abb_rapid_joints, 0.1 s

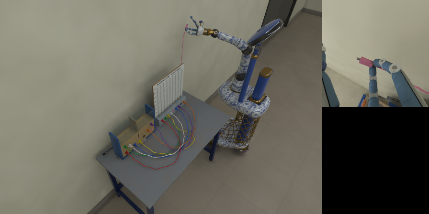R joints -137 10 -113 77 -128 -12 -42, 522 335 771, 82 56 13, 12 5 -99, 72, tips 0 -113 126, 8 -1 147, -11 -1 146. Torso joints 568. Base. Camera -582 1884 1768, 47 -50 -72, -75 -66 -3
MoveAbsJ [-136.8,9.9,-112.5,77.2,-128.2,-11.6,-42.1], vmax, fine, tool0;
g_MoveTo 72.4;
Set_thumb [0.0,-113.3,126.0];
Set_index [7.8,-1.4,146.5];
Set_middle [-11.4,-1.1,146.4];
Set_torso [567.8];
Set_base [0.0,0.0,0.0];

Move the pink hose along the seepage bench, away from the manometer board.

MoveAbsJ [-132.3,6.7,-104.7,73.2,-132.5,-8.5,-39.8], vmax, fine, tool0;
g_MoveTo 57.9;
Set_index [-3.8,-5.5,140.4];
Set_middle [-0.2,-0.9,142.3];
Set_base [-0.1,0.0,0.0];
